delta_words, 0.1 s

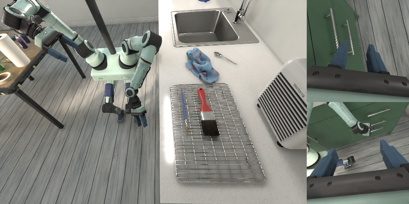R -420 361 596, 74 66 -12, -16 0 -99, 94. L -127 801 437, 21 79 -58, -81 47 35, 42. Camera 1222, -6 79 61, 100 7 0

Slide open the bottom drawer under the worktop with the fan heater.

R tipaway 0 L right 8 down 55 near 7 ccw 6 tipright 5 close 6
